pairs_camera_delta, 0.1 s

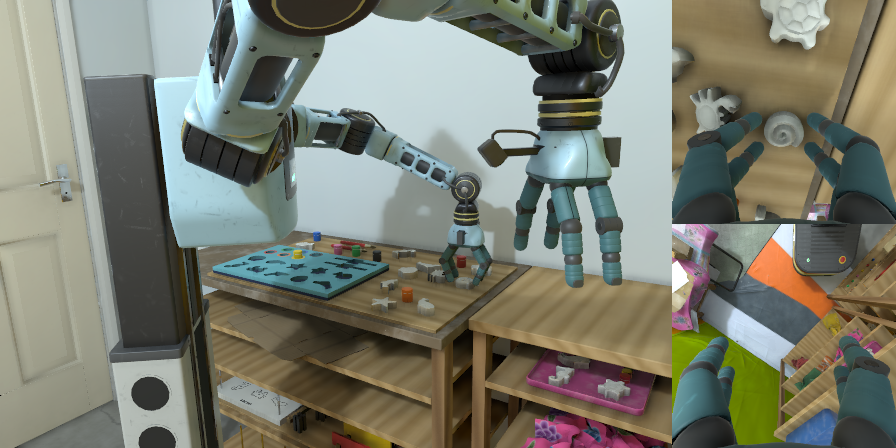R 244 32 556, 4 97 22, -4 -22 97, 112, tips 19 -66 131, 19 66 131, -19 66 131, -19 -66 131. L 317 128 1263, 4 97 22, 86 8 -51, 46, tips 19 31 131, 19 -31 131, -19 -31 131, -19 31 131. Base. Camera 452, -4 -97 -22

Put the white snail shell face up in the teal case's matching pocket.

R: position x=+0 y=+0 z=+0 index index_x=+0 index_y=+0 index_z=+0 middle middle_x=+0 middle_y=+0 middle_z=+0 ring ring_x=+0 ring_y=+0 ring_z=+0 | L: position x=+0 y=+4 z=+1 rotation rx=+0.0 ry=+0.0 rz=-0.1 grip=-23 thumb thumb_x=+0 thumb_y=-12 thumb_z=+0 index index_x=+0 index_y=+12 index_z=+0 middle middle_x=+0 middle_y=+12 middle_z=+0 ring ring_x=+0 ring_y=-12 ring_z=+0 | base forward=+0 left=+0 turn_left=+0.0
